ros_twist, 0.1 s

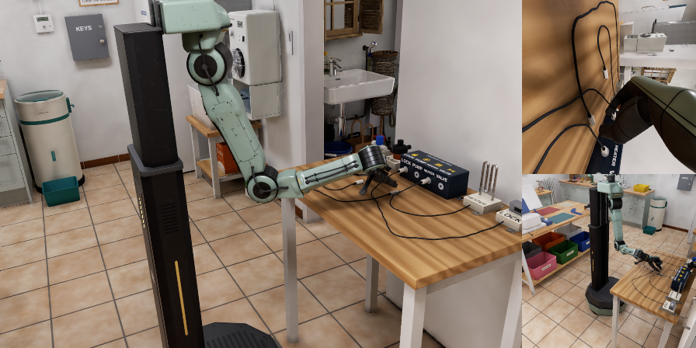R 652 -111 57, 77 0 -64, 1 100 1, 11, tips 19 35 148, 21 78 150, 8 52 90, -13 48 80. Base. Camera -312 -1353 753, 34 86 -39, 92 -39 -5

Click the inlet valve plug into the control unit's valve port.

twist: {linear: {x: 0.041, y: 0.002, z: -0.119}, angular: {x: 0.06, y: -0.26, z: 0.00}}
gripper: {position: 0.011}
thumb: {thumb_x: 0.000, thumb_y: 0.000, thumb_z: 0.000}
index: {index_x: 0.000, index_y: 0.000, index_z: 0.000}
middle: {middle_x: 0.000, middle_y: 0.000, middle_z: 0.000}
ring: {ring_x: 0.000, ring_y: 0.000, ring_z: 0.000}
cmd_vel: {linear: {x: 0.000, y: 0.000}, angular: {z: 0.00}}
